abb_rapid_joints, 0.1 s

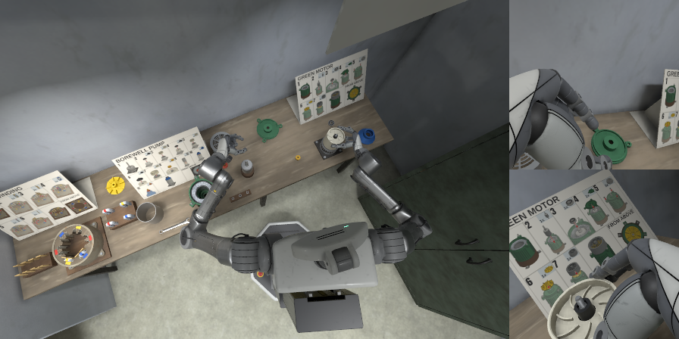R joints 5 46 -28 119 6 -38 109, 613 -244 155, 43 72 -54, 86 -51 1, 86, tips 10 -1 134, 26 103 137, 7 99 135, -11 47 60. L joints 9 41 -2 139 46 -72 74, 553 238 290, 19 -74 -64, -97 -25 0, 21, tips 14 -25 134, 17 -77 135, 7 -47 80, -11 -44 71. Torso joints 812. Base. Camera 97 202 1436, 28 -1 -96, -7 -100 -1
T_ROB_R: MoveAbsJ [5.0,45.9,-28.5,118.5,6.4,-38.4,108.6], vmax, fine, tool0;
T_ROB_R: g_MoveTo 86.1;
T_ROB_R: Set_thumb [10.1,-1.3,134.2];
T_ROB_R: Set_index [26.4,103.4,137.5];
T_ROB_R: Set_middle [7.2,98.6,135.4];
T_ROB_R: Set_ring [-10.7,46.6,60.4];
T_ROB_L: MoveAbsJ [8.7,40.7,-1.9,138.8,46.3,-71.9,74.3], vmax, fine, tool0;
T_ROB_L: g_MoveTo 20.7;
T_ROB_L: Set_thumb [14.4,-25.0,133.7];
T_ROB_L: Set_index [16.7,-76.8,135.4];
T_ROB_L: Set_middle [7.0,-47.1,79.6];
T_ROB_L: Set_ring [-11.0,-43.6,71.4];
Set_torso [812.3];
Set_base [0.0,0.0,0.0];

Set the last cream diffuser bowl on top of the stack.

T_ROB_R: MoveAbsJ [5.0,45.9,-28.5,118.3,6.4,-38.3,108.5], vmax, fine, tool0;
T_ROB_R: g_MoveTo 72.5;
T_ROB_R: Set_thumb [10.2,-1.9,134.0];
T_ROB_R: Set_index [27.0,104.1,137.3];
T_ROB_R: Set_middle [7.3,98.1,135.4];
T_ROB_R: Set_ring [-10.6,45.9,60.8];
T_ROB_L: MoveAbsJ [8.8,40.7,-1.9,138.8,46.3,-71.9,74.3], vmax, fine, tool0;
T_ROB_L: g_MoveTo 20.6;
T_ROB_L: Set_thumb [14.6,-25.0,133.8];
T_ROB_L: Set_index [16.7,-76.2,135.4];
T_ROB_L: Set_middle [7.0,-47.2,79.8];
T_ROB_L: Set_ring [-11.0,-43.5,71.0];
Set_base [0.0,-0.1,0.0];
